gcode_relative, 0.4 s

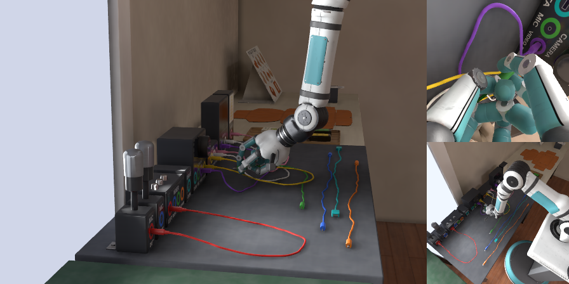R 655 -37 54, 70 -28 -65, 40 -60 69, 18, tips 0 14 124, 14 -7 146, 11 14 146, 15 -11 103, 22 8 80. Base. Camera 407 1730 519, 18 -96 -21, -98 -19 0

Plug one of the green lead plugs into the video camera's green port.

G91 G1 X45.3 Y21.8 Z-11.5 A-9.7 B-0.9 C-10.8 S25.6
